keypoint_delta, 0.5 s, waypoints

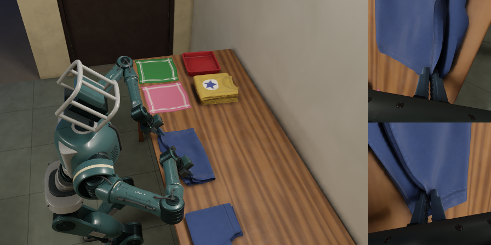R 91 1357 1003, 48 85 23, 76 -53 37, 8. L -53 1356 1258, 51 85 14, -82 53 -22, 5. Base. Camera 1384, 3 71 70, 100 -5 0

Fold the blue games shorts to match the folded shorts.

R499498500490507495510493504 L499498500488507496511492503 B500500500
